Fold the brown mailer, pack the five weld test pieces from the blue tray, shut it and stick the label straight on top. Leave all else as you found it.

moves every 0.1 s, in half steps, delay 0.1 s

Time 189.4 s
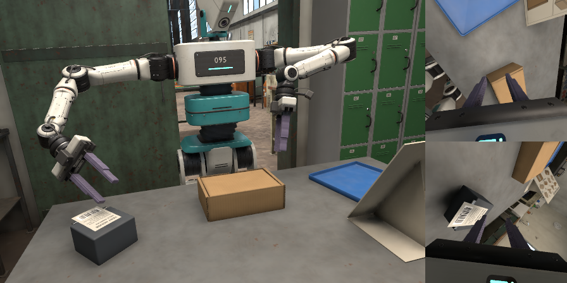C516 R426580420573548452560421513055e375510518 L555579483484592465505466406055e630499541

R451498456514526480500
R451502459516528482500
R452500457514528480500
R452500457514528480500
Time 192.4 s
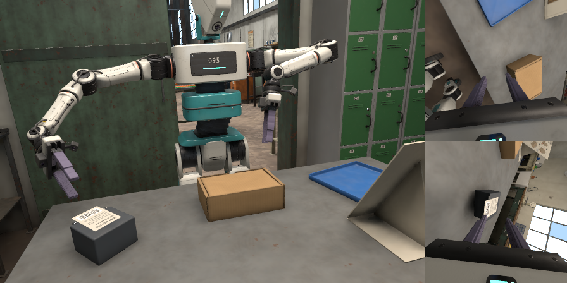C516 R400580430564540435533409476055e374514536 L549579510484592465505466406055e624499568

R506550492
R509558489
R511554486
R524536479
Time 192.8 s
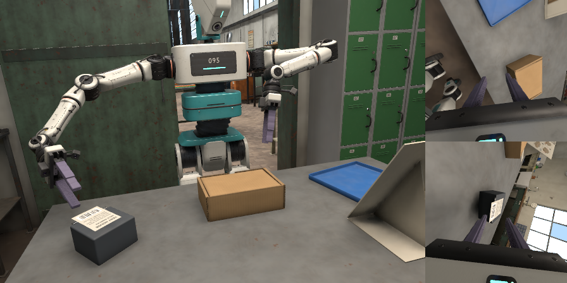C516 R401588428565540435532409476045e378520532 L549579510484592465505466406055e624499568

R537514472
R535504473
R524500482
R511500492
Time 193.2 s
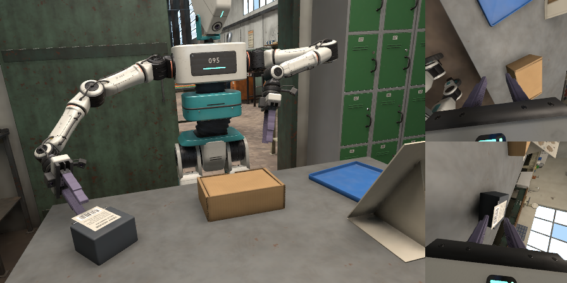C516 R408593423565540435532409476044e384525527 L549579510484592465505466406055e624499568

hold
R501500499
hold
R500500500500500500460
R500500500500500500460
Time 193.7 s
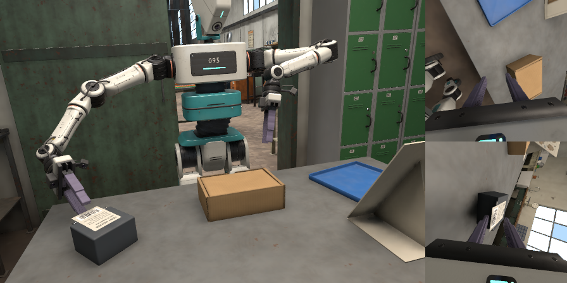C516 R409593422564540435533409476044e384525526 L549579510484592465505466406055e624499568

R500500500500500500460
R500500500500500500466
hold
hold
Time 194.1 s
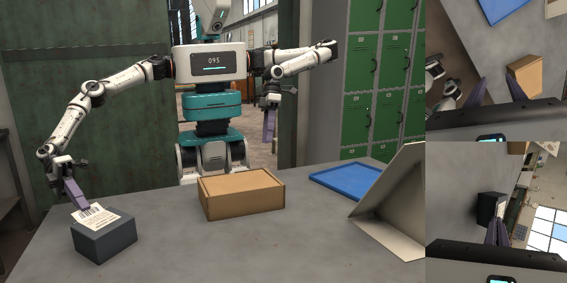C516 R410593422564540435532409476000e384525526 L549579510484592465505466406055e624499568

hold
hold
hold
hold
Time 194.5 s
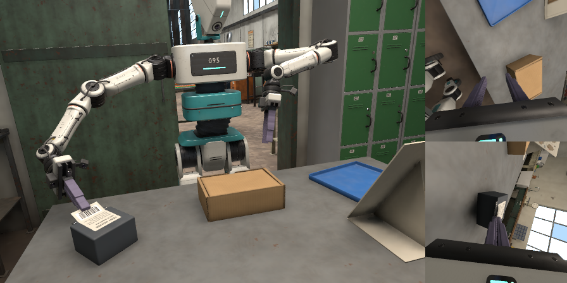C516 R410593422564540435532408476000e384525526 L549579510484592465505466406055e624499568

R499502501
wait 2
R493488507
R487470510
R484448510
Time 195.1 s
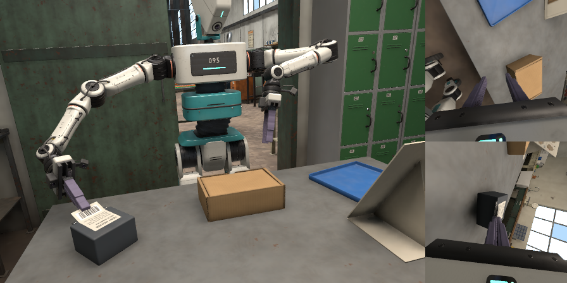C516 R409592422565540435532408476000e384524526 L549579510484592465505466406055e624499568

R494436506
R497432503
R497436503
R497460503
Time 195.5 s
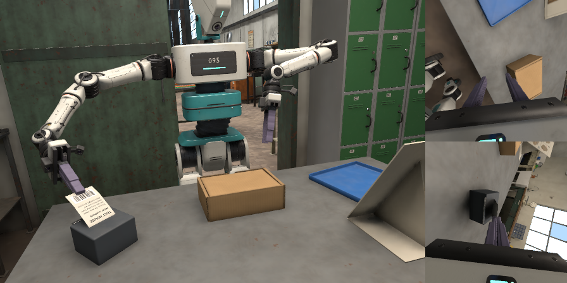C516 R407580424564540435533409476000e377516532 L549579510484592465505466406055e624499568

hold
R500500500
hold
hold
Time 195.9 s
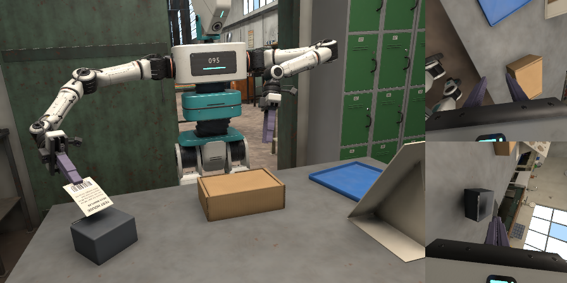C516 R407575424564540435533409476000e375513534 L549579510484592465505466406055e624499568

hold
R534500514500506500500 L494500480499504499460
R569500530500512500500e469480545 L490500462496508499460
R585498537500516500500e472480542 L487500453496510499460
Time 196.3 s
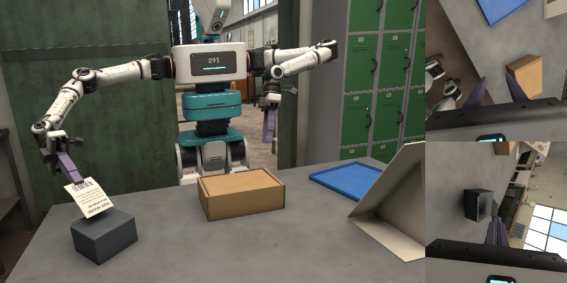C516 R410575425563540434532409475000e374512536 L548579509484592465504465406055e623499567

R586498538500518500500 L487500453496510499500
R565500531500512500500 L489500463499506499460
R535502518500506500500 L494500480499504499500
R520500509 L497500489
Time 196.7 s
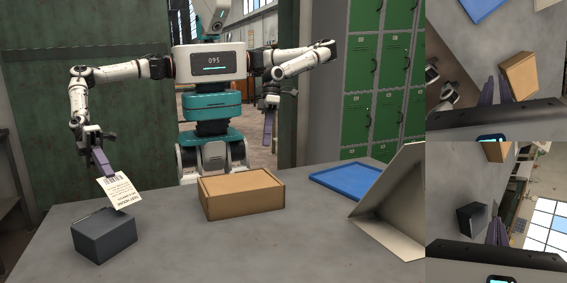C516 R427574433555540427529409472000e369510544 L545579499482592465497464407015e619499561

R520500509500502500500 L499500490497502500500
R520500509500504500500 L499500490
R518500507 L499500490500502500500
R517500509500502500500 L497498489500502500500
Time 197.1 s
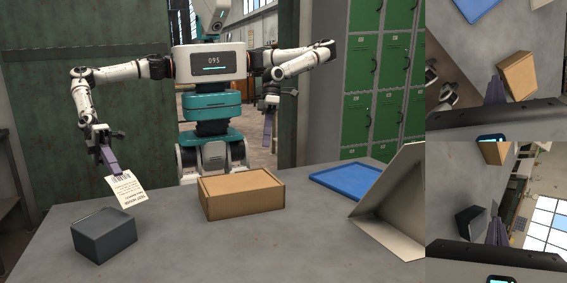C516 R431574435553540425529409471000e368511545 L545579497482591464496462408000e619499560

R523500509500504500500 L497500489499502499500
R523502509 L496500490499502499500
R521502510501502499500 L496500490
R523498509499504499500 L497500489499502501500
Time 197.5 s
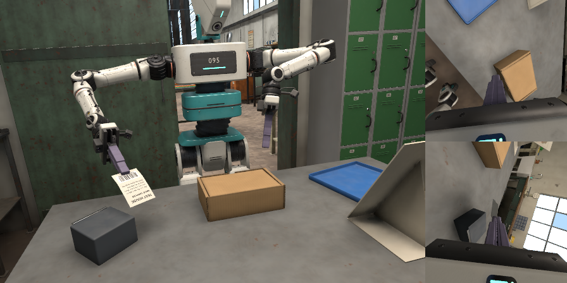C516 R436575436551541424528409470000e368515547 L544579495482591463494462408000e617499559

R524500513500506500500e501550521 L497500486497504500500
R521500513500506500500e503546520 L497500486
R521498510499506499500e504536513 L497500486499502499500
R525498509499506499500e506532509 L496500484499504499500
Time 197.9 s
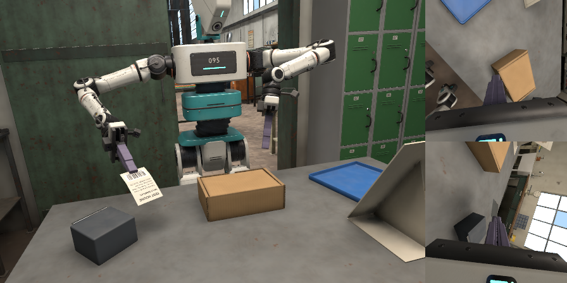C516 R441575439549541423527409469000e368524550 L544579492482591463492461408000e616499557

R527500510500506500500e508538509 L496498484
R534500514500506500500e514548511 L496498482499504499500
R558500527500510500500e530576513 L492500469497506500500
R580500536500516500500e548602511 L487502456496508499500
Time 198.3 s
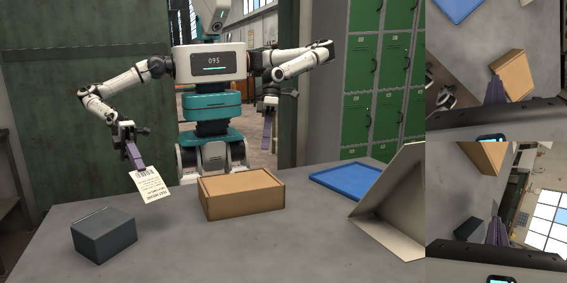C516 R447575442545540420525409468000e370532552 L543579488482591463489460409000e615499555

R589500538500518500500 L487502450496510499500
R589498538500518500500 L486498449496510499500
R588500540499518501500 L487498450496510499500
R588500540500518500500 L487500450494510497500
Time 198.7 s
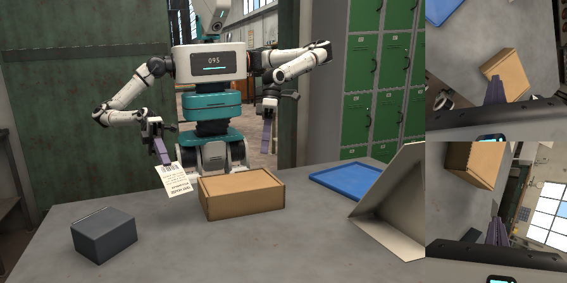C516 R465575450535541415521409465000e384554554 L540579478480590462482458411000e610500550

R589500538500516500500 L487500450494510497500
R590500540500516500500 L487500450496510499500
R590500540500518500500 L486500452496510499500e472504477
R589500538500518500500 L486500452496510499500e468500476
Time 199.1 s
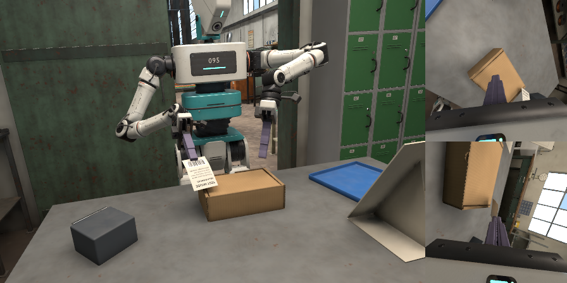C516 R485575458523540412517409463000e407572553 L537579467478589461475456414000e604502545

R589500538500516500500 L483500452494510497500e469508477
R586502530500516500500 L480502455494510497500e466510477
R578510504500516500500 L475508457496510499500e462510476
R561522485500514500500 L469512463496510499500e462516476
